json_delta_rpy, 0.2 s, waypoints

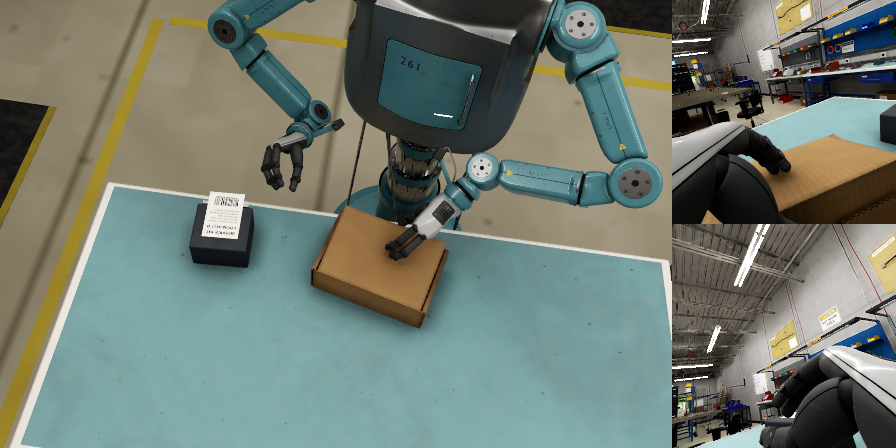R 358 -223 98, 88 42 -23, 47 -64 61, 22, tips 15 28 124, 21 65 125, 4 65 125. L 394 46 104, 17 -55 -82, -97 3 -23, 67, tips 17 -5 124, 21 -82 125, 5 -92 125. Base. Camera 1164 132 1365, -51 -15 -85, -36 93 5

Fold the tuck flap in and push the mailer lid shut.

{"right": {"position": {"x": 0.1, "y": -24.3, "z": -1.1}, "rotation": {"roll": -9.4, "pitch": -0.3, "yaw": 2.0}, "thumb": {"thumb_x": 0.1, "thumb_y": -0.3, "thumb_z": 0.0}, "index": {"index_x": 0.0, "index_y": 0.1, "index_z": 0.0}, "middle": {"middle_x": 0.0, "middle_y": 0.1, "middle_z": 0.0}}, "left": {"position": {"x": -6.0, "y": 0.2, "z": -10.1}, "rotation": {"roll": 0.6, "pitch": 9.4, "yaw": 0.1}, "grip": 0.71, "thumb": {"thumb_x": -0.2, "thumb_y": 2.0, "thumb_z": 0.0}, "index": {"index_x": 0.0, "index_y": -2.2, "index_z": 0.0}, "middle": {"middle_x": -1.1, "middle_y": 3.8, "middle_z": 0.1}}, "base": {"forward": -0.1, "left": -0.1, "turn_left": 0.0}}
